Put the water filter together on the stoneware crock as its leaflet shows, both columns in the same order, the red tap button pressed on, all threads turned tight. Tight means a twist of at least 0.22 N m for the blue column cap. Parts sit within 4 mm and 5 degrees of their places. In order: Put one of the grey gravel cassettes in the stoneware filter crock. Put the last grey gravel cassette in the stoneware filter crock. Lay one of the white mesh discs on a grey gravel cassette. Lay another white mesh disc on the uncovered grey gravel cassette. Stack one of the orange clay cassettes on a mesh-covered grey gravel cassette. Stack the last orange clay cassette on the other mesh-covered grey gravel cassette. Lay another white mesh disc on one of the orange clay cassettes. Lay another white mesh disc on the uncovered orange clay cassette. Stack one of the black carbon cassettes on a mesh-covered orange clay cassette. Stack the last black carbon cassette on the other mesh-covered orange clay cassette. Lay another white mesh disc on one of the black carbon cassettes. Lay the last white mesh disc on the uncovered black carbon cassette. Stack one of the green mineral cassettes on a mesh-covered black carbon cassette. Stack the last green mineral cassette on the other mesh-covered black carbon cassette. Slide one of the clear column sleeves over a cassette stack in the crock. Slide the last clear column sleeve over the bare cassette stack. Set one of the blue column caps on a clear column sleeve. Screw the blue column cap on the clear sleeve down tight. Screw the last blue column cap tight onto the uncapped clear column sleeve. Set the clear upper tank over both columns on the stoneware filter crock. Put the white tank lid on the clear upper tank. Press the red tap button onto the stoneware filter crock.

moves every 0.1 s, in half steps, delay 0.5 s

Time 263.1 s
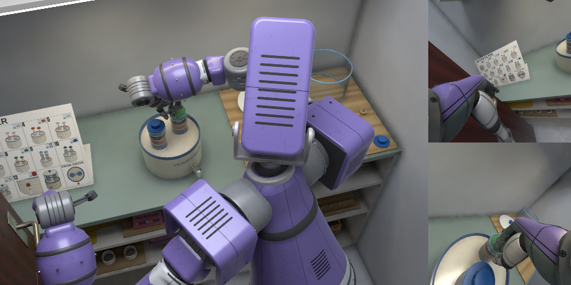C551 R453765501500600500562500578011t515534624i523560625m506560625r490540566e511705486 L394746394501600500568500426096t515512623i521394624m504394625r487393622e430742320

R500500500500536500500
R500498500500520500500
R500500500500506500500
hold
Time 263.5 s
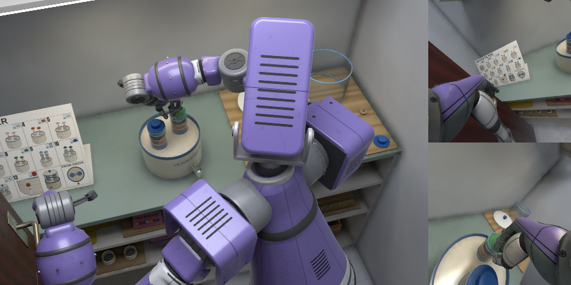C551 R453765501500600500579500561011t515534624i523560625m506560625r490540566e505706481 L394746394501600501568500426096t515512623i521394624m504394625r487393622e430742320

hold
Rt500494500i500505500m500505500
Rt500489500i500511500m500511500
hold
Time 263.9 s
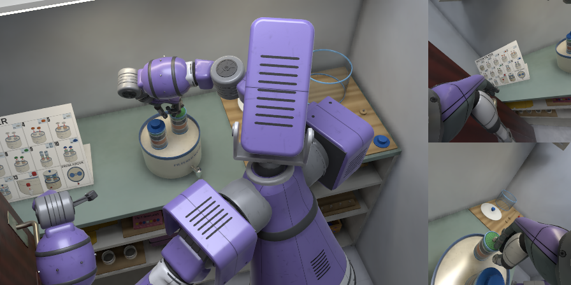C551 R453765501500600500590500543011t515534624i523560625m506560625r490540566e502706478 L394746394501600500568500426096t515512623i521394624m504394625r487393622e430742320

hold
hold
hold
R500500500500490500500e505488503
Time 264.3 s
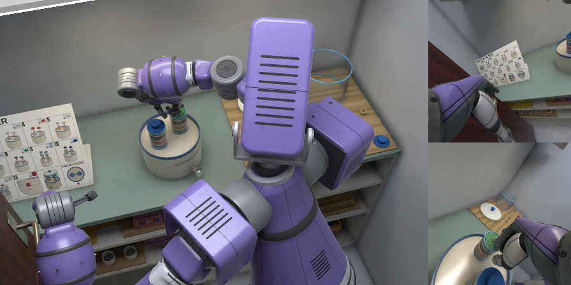C551 R453765501500600500590500543021t515529624i523565625m506565625r490540566e502706478 L394746394501600500568500426096t515512623i521394624m504394625r487393622e430742320

R500498500500472500500
R500496500500448500500
R500500500500424500500
R500500500500420500500
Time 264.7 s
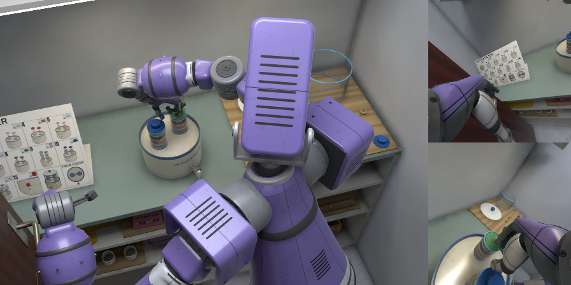C551 R453765501500600500590500543033t515523624i523571625m506571625r490540566e502706478 L394746394501600500568500426096t515512623i521394624m504394625r487393622e430742320

R502502500500438500500e540476529
R502502500500462500500t500506500i500494500m500495500
R500502500498482500500t500510500i500489500m500489500
Rt501509498i500495499m500496499r500500499
